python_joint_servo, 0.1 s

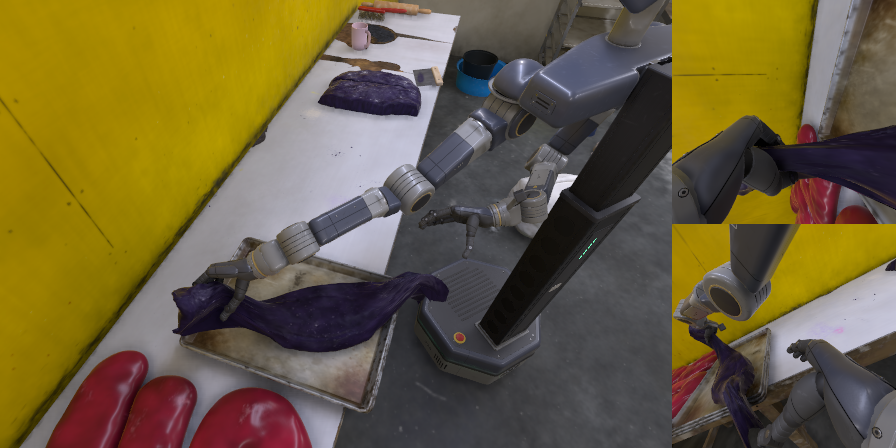R joints -93 33 -30 71 -47 -59 138, -20 412 121, -26 87 -42, 95 31 7, 96, tips 16 -20 118, 21 114 120, 4 114 121, -13 115 117, -28 112 97. L joints 96 73 10 20 24 -36 -98, 23 979 163, -38 66 -65, -83 -56 -8, 11, tips 15 -22 125, 21 -46 124, 1 -51 128, -13 -61 122, -27 -79 109. Torso joints 607. Camera -431 916 872, 59 -29 -76, -45 -90 -1
right.servo_j([-1.615, 0.581, -0.518, 1.233, -0.819, -1.032, 2.408])
right.gripper.move(0.096)
right.move_thumb(0.016, -0.020, 0.118)
right.move_index(0.021, 0.114, 0.120)
right.move_middle(0.004, 0.114, 0.121)
right.move_ring(-0.013, 0.115, 0.117)
right.move_little(-0.028, 0.112, 0.097)
left.servo_j([1.676, 1.271, 0.171, 0.342, 0.419, -0.636, -1.703])
left.gripper.move(0.011)
left.move_thumb(0.015, -0.022, 0.125)
left.move_index(0.021, -0.046, 0.124)
left.move_middle(0.001, -0.051, 0.128)
left.move_ring(-0.013, -0.061, 0.122)
left.move_little(-0.027, -0.079, 0.109)
torso.move(0.607)

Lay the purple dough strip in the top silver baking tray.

right.servo_j([-1.612, 0.580, -0.521, 1.239, -0.814, -1.038, 2.406])
right.move_thumb(0.015, -0.021, 0.118)
right.move_middle(0.004, 0.114, 0.120)
left.servo_j([1.675, 1.217, 0.199, 0.369, 0.479, -0.603, -1.771])
left.gripper.move(0.000)
left.move_thumb(0.019, -0.067, 0.108)
left.move_index(0.019, -0.032, 0.116)
left.move_middle(0.005, -0.037, 0.119)
left.move_ring(-0.012, -0.055, 0.120)
left.move_little(-0.027, -0.075, 0.109)
